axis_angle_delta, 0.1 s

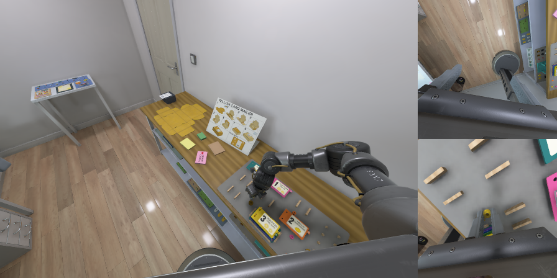R 407 -292 51, 0 0 -100, 28 -96 0, 16. L 349 468 570, 0 0 -100, 0 -100 0, 110. Base. Head -7 46. Camera 131 -10 820, 69 -9 -72, -12 -99 0

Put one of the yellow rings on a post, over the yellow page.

right position: -2.5 -0.4 3.7; rotation: 0.01 0.07 1.00 7.5; gripper: 1.0
left position: -0.1 0.0 0.0
base: 0.0 0.0 0.0
